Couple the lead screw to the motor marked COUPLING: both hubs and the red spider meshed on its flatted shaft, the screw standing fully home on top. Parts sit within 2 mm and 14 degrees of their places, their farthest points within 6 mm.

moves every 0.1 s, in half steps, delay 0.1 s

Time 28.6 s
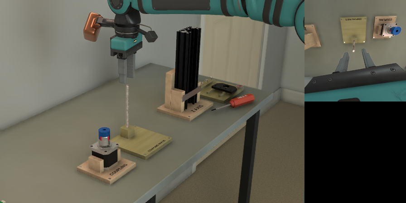C524 R488627591500600499460499408040

hold
hold
R503508499
R504518500
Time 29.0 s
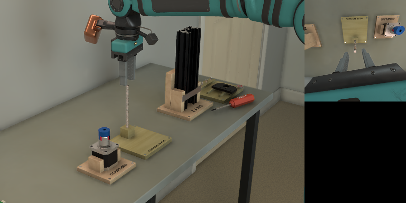C524 R488629592500600500460500408040

R504534500
R503544502
R504550500
R504550500
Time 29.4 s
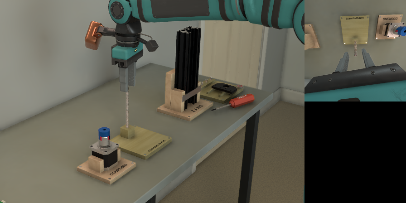C524 R488634592500600500460500408040

R503540499
R503528499
hold
hold
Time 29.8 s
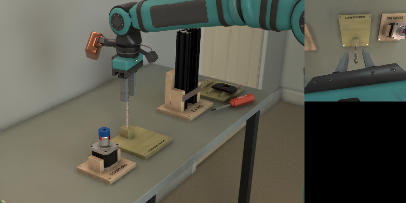C524 R489642592500600500460500408040

hold
hold
R502498501500500500460
hold
hold
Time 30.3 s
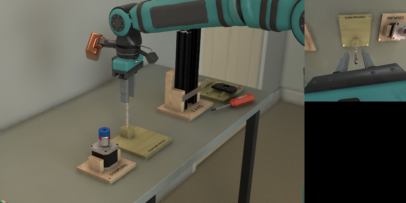C524 R489642592500600500460500408016

hold
R503496499
hold
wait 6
R503480499
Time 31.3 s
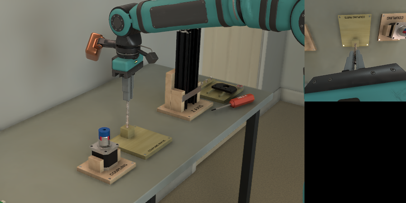C524 R488642592500600499460499408007

R503462499
R503438499
R501424494
R496428479
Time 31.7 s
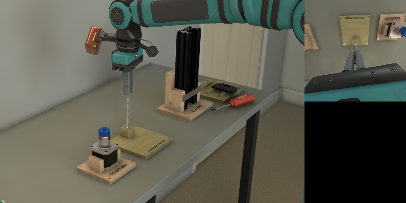C524 R488636592500600500460500408007

R488436456
R478446428
R472446406
R469446393
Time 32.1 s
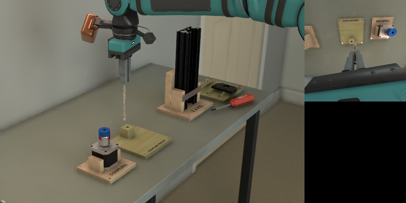C524 R486625585500600500460500408007

R466446389
R467446387
R466450389
R470458394
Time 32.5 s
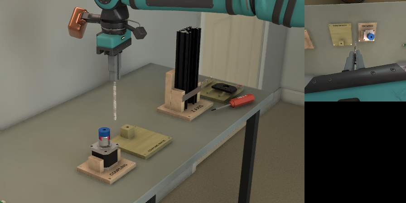C524 R480617566500600500460500408007

R472472406
R479488431
R488502456
R496508479
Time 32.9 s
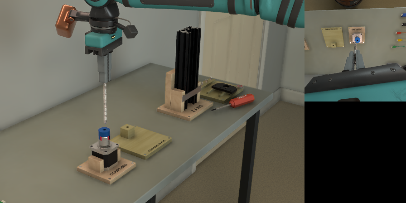C524 R475613551500600500460500408007

hold
hold
hold
R504500497
R504504497
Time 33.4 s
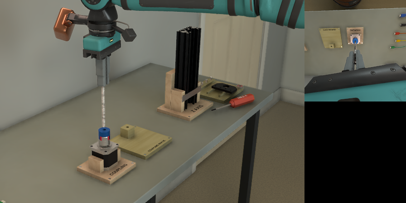C524 R474614550500600500460500408007

R506508497
R505508498
R503508499
R503508499
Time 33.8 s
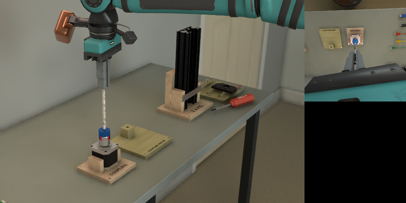C524 R475616550500600500460500408007

R503514499
R503518499
R503516499
hold
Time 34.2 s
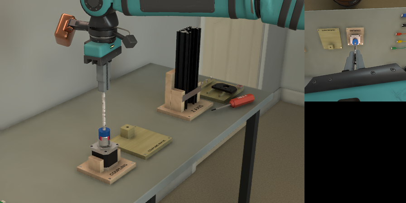C524 R475618550500600500460500408007

hold
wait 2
R503506499
R503512499
R503512499
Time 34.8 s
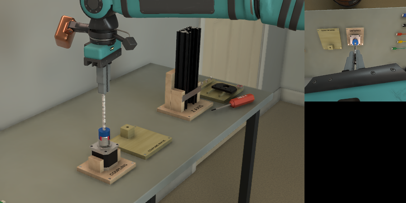C524 R475619550500600500460500408007

hold
R502504501
R502500501
R503498499
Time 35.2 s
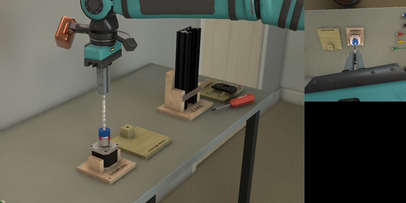C524 R475619550500600500460500408007

R503498499
hold
hold
R503498499500500500533
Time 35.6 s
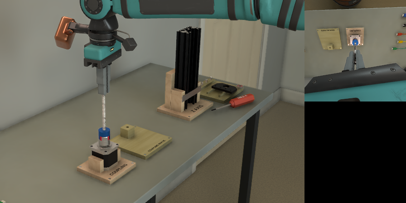C524 R475619550500600500460500408007

hold
hold
hold
hold
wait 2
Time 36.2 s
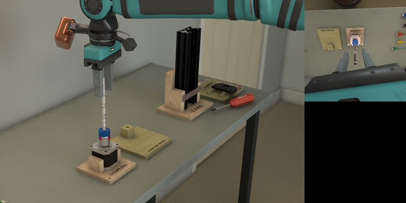C524 R475619550500600500460500408040

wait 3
R503482499
R503464499
R503434499
R503412499
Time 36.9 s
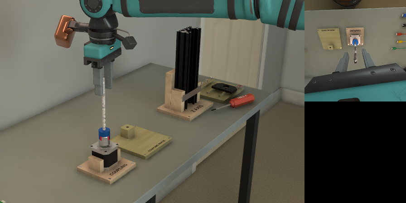C524 R475617550500600500460500408040

R503398499
R503400499
R503420499
R503444499
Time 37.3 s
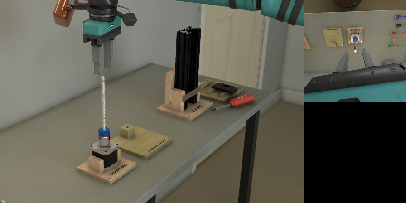C524 R475602550500600500460500408040

R503470499
hold
hold
hold
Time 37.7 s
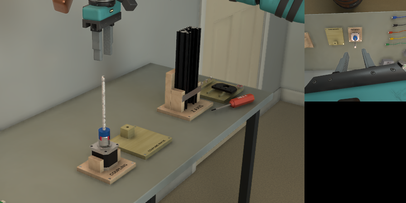C524 R475595550500600500460500408040

hold
hold
hold
hold
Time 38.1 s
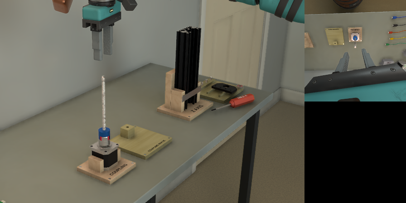C524 R475596550500600500460500408040

hold
hold
hold
hold
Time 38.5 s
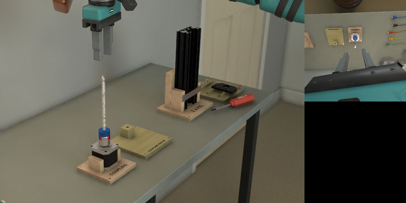C524 R475596550500600500460500408040

done
